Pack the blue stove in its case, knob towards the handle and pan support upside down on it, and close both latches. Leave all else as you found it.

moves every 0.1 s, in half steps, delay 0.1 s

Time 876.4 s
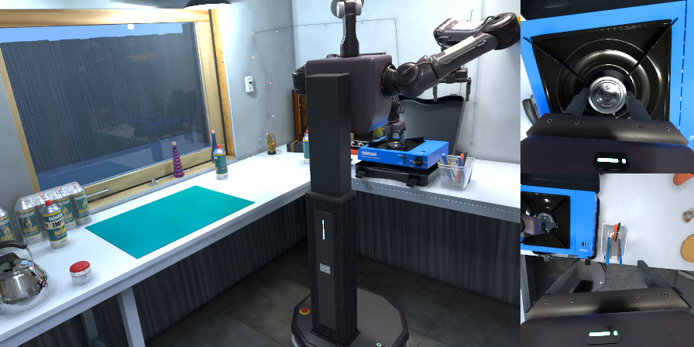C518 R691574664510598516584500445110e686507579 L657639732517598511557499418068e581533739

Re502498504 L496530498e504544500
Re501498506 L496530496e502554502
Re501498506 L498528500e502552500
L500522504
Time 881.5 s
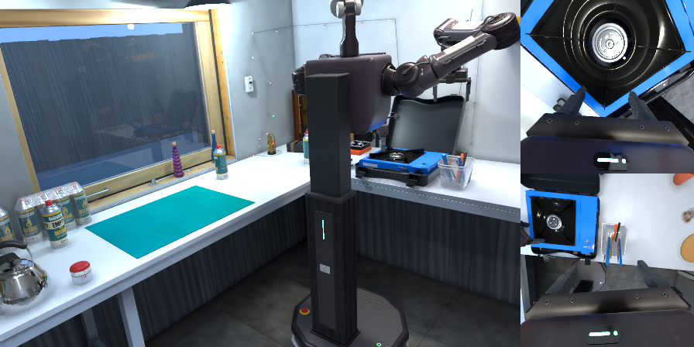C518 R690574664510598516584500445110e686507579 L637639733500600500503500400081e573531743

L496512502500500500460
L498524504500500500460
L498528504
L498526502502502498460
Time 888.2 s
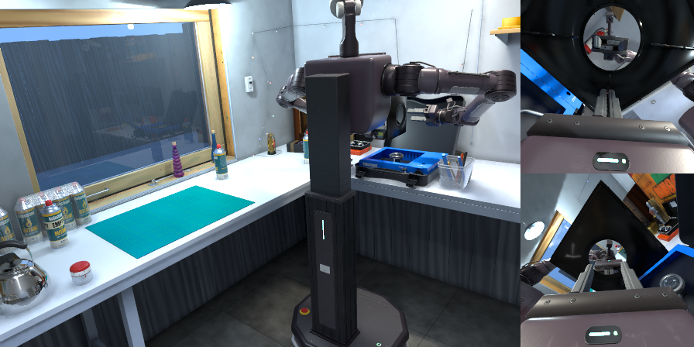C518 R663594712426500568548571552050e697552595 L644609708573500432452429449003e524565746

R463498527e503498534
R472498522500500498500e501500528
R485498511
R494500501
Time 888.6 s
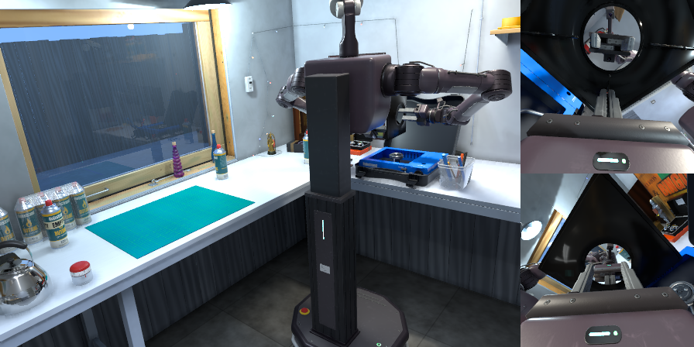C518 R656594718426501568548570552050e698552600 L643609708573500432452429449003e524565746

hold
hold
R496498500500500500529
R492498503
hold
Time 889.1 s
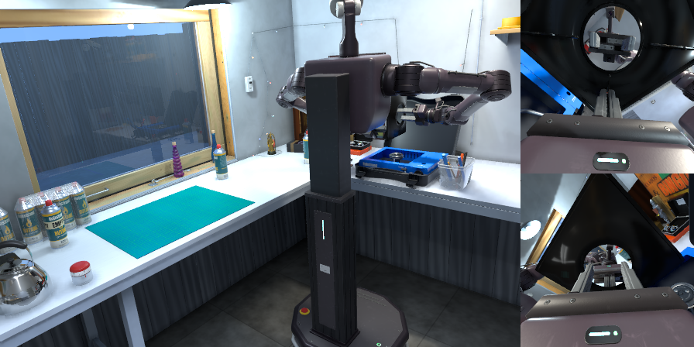C518 R655594718426501568548570552050e698552601 L643609708573500432452429449003e524565746

hold
hold
R498498498
hold
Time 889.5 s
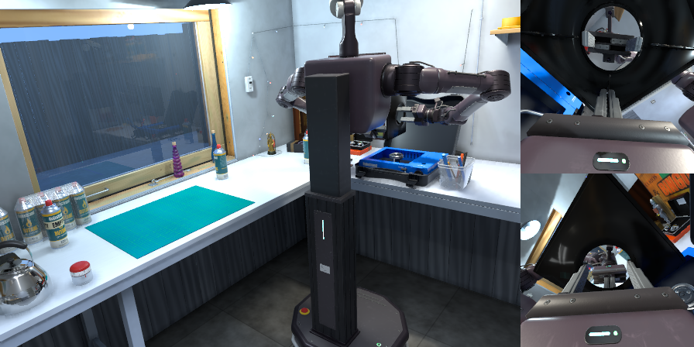C518 R655594718426501568548570552073e698552601 L643609708573500432452429449003e524565746

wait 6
L498498498500500500519
hold
hold
hold
hold
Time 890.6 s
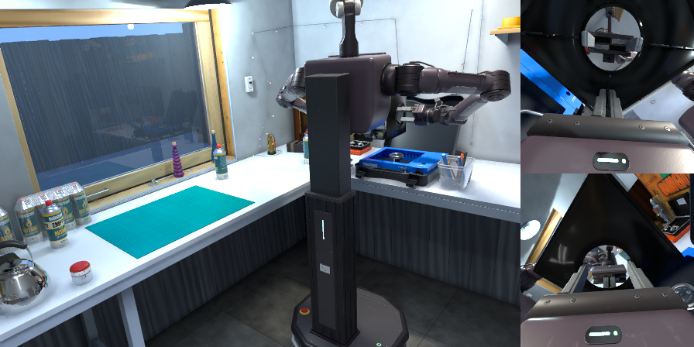C518 R655594718426501568548571552073e698552601 L643609708573500432452429449020e524565746

hold
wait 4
L494498503
L480498516
R498500500498500498500 L463498531
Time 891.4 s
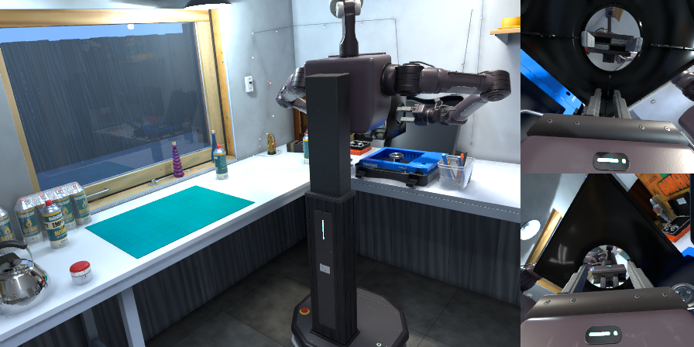C518 R655594718426501568548571552073e698552601 L643609709573500432452429449022e523564746

R498506504493500491500 L446500547e466482497
R495514510486500483500 L434500560504498502500e460472496
R495524514476500474500 L435498572511494509500e456458496
R496530518469500467500 L445496577518488518500
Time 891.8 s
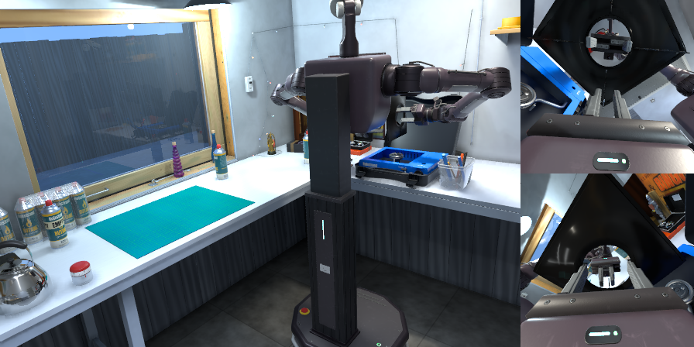C518 R655597720427514567555570546073e698546603 L631609721574503433454430446022e513557745

R498534518467500463500 L463494573526482524500
R501536516467500463500 L478494566532480529500
R503536514465500463500e488442561 L489494559533478531500
R505536514465500463500e482442571 L495494554533478531500
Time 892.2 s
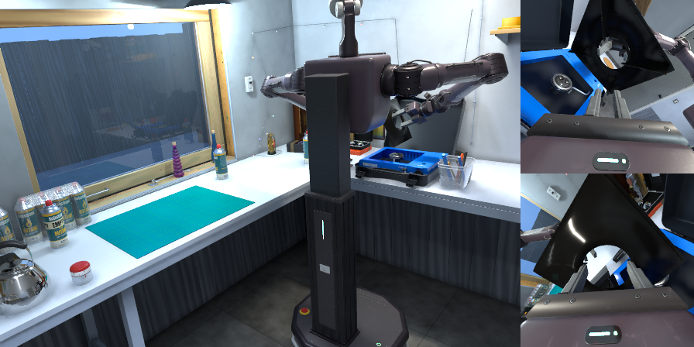C518 R655605725436549559573562529073e697534614 L624608737579530447475436427022e503547742

R505536514467500463500e473446580 L497494552533478531500
R505540512467500463500e467454581 L495494552533478531500
R505542512467500463500e460468587 L495492552535478531500
R505542512467500463500e454484590 L495490552535478531500
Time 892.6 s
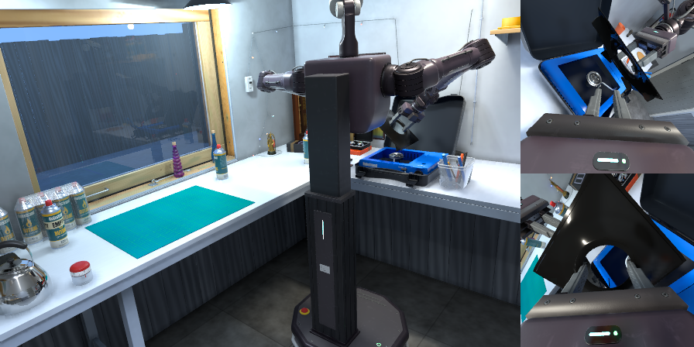C518 R656614728455579542589544515073e690523632 L623608749576559472503454411022e501542741

R505544511467500465500e443490595 L495490552533478531500
R507546511467502463500e431496600 L493490552533476531500
R507548511467502463500e421512601 L493488552533478531500
R505548511469500465500e413528597 L492488545530480529500
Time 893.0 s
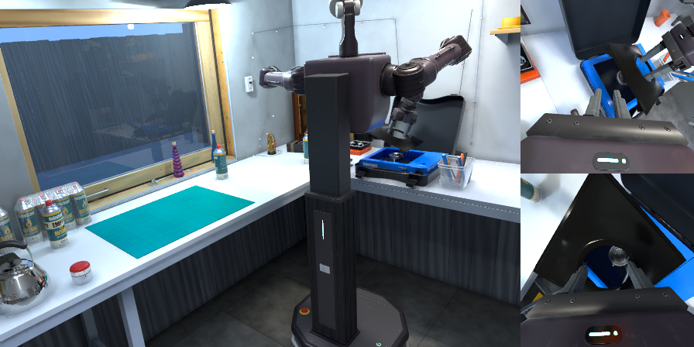C518 R657625731480596519598520505074e676523652 L621606761562578501526481405022e507537744

R505542509473500469500e414536583 L495488534522484520500
R504530504480500476500e430538560 L496490522515490513500
Re461528531 L497496508507496507500
R501502494498500498500
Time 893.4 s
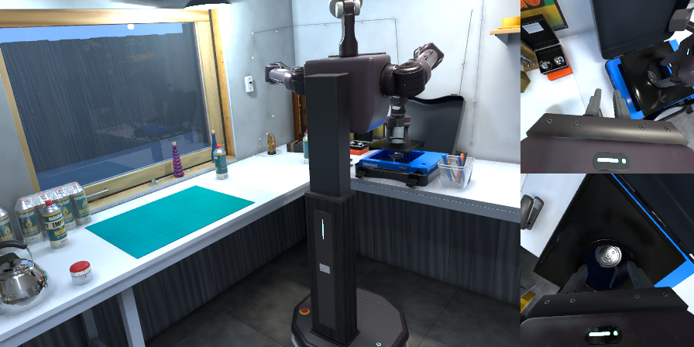C518 R658633734500600500600500504074e663529665 L620604769550585519537499407022e512535746

R503496494500500500500
hold
hold
hold
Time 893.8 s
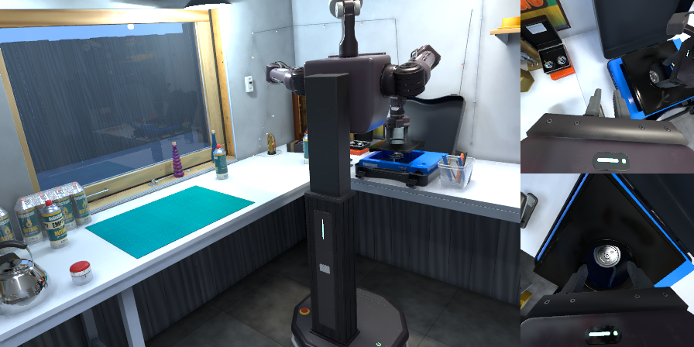C518 R659633734500600500600500504074e663529665 L620604769550585519537500407022e512535747

hold
hold
L501498494
hold
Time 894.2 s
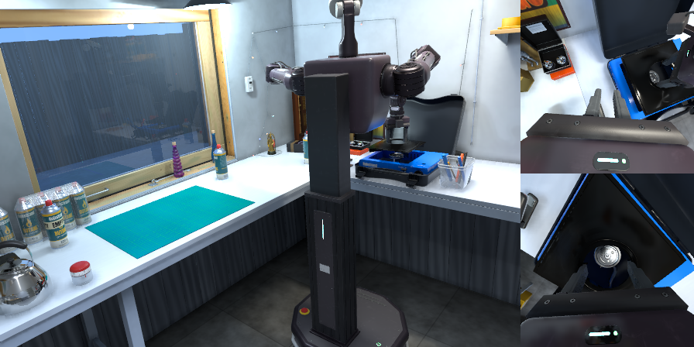C518 R658633734500600500600500504074e663529665 L620604769550585519537499407022e512535746

hold
hold
R498516496
R498536496e495544510
R500538496498500502500e499556510
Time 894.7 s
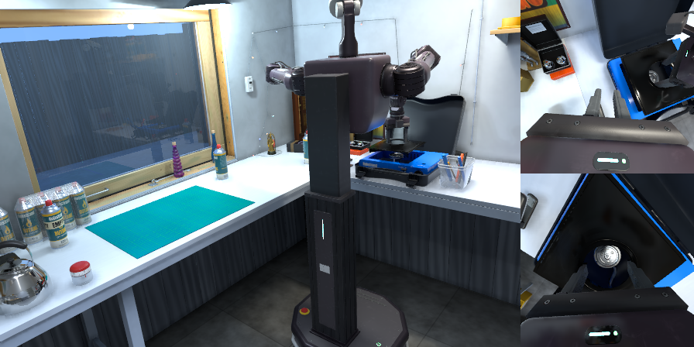C518 R658636734500600500600500504074e663533666 L620604769550585519537499407022e512535747

R502530496e495546510
R500526496500500500500e493536507
R498524496e493532507
R499522494e491530505
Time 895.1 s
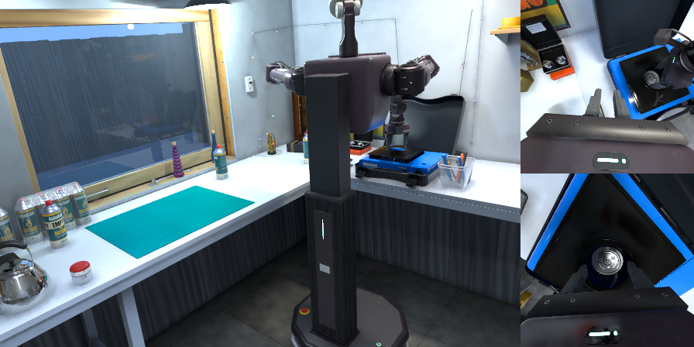C518 R658644734499600499600501504074e663541666 L620604769550585519537499407022e512535747

R498518496e489526505
R498510496
hold
hold
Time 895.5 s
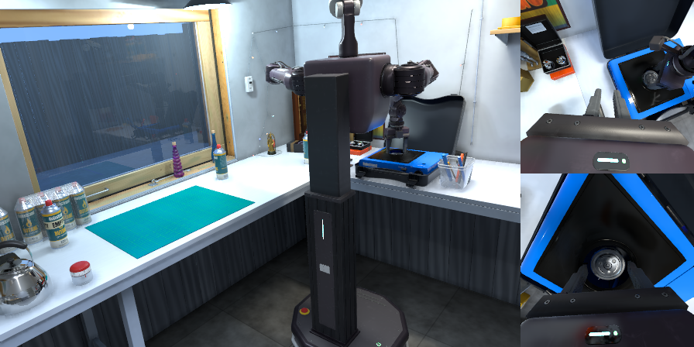C518 R658647734500600499600500504074e662543666 L620604769550585519537499407022e512535747

R500502496500500500490 L500498498500500500478
R500502496500500500490
R500502496500500500490
hold
hold
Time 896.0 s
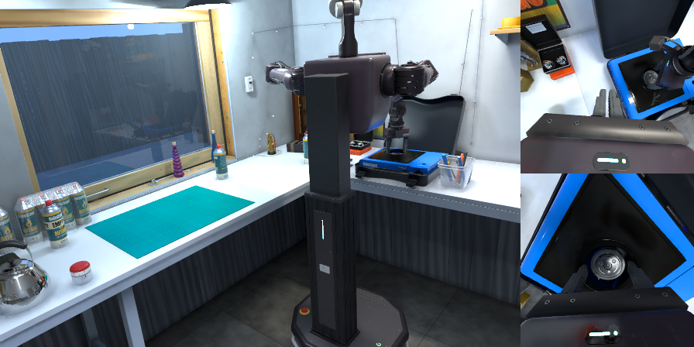C518 R658647734500600499600500504065e662544666 L620604769550585519537499407000e512535747

R498502496500500500460
R499498494500500500460
R499498494500500500460
R501496494502500500460
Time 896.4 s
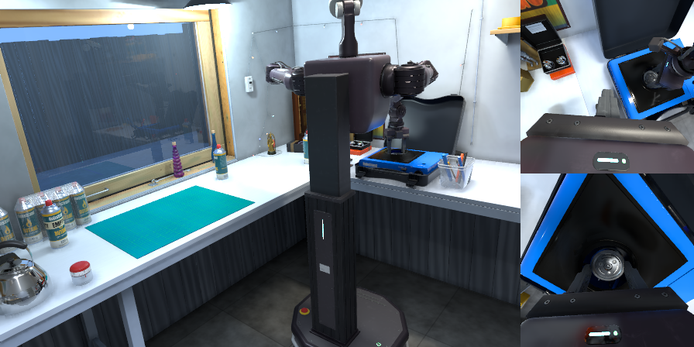C518 R658647734500600499600500504046e662544667 L620604769550585519537499407000e512535746

R500498496500500500460 L500498496
R502498496500500500469
hold
hold
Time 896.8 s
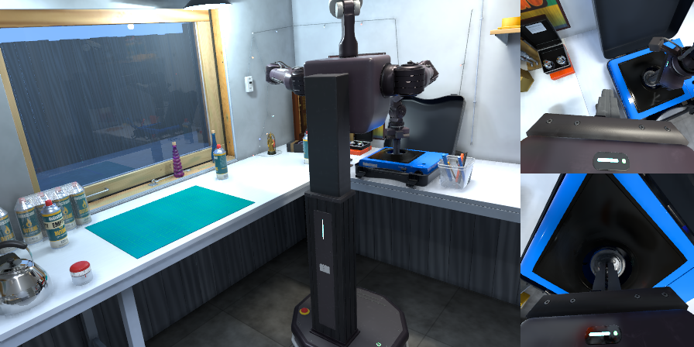C518 R658647734500600499600501504000e662544666 L620604769550585519537499407000e512535747

hold
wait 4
R498486496
R498464496
R503440494
